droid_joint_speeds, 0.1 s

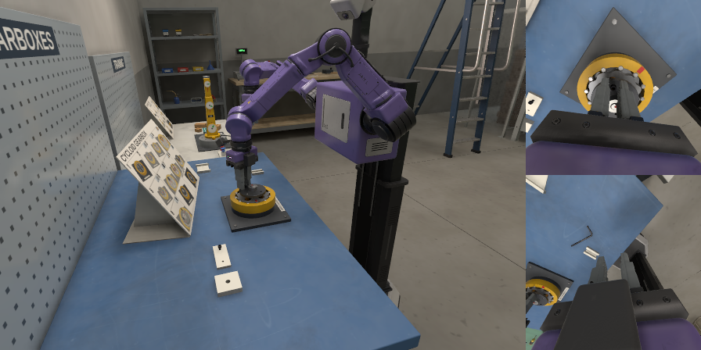R joints 147 69 53 127 77 114 -120, 380 -260 202, 0 0 -100, -70 -71 0, 26. L joints 145 -14 10 95 22 -57 144, 520 116 91, 0 0 -100, -89 -46 0, 17. Torso joints 718. Base. Camera 702 979 514, -25 -88 -41, -96 29 -3

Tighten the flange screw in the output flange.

[0.00, 0.00, 0.00, 0.00, 0.00, 0.00, 0.00, 0.73, 0.00, 0.00, 0.00, 0.00, 0.00, 0.00, 0.00, 0.82, 0.000, 0.000, 0.000, 0.00]
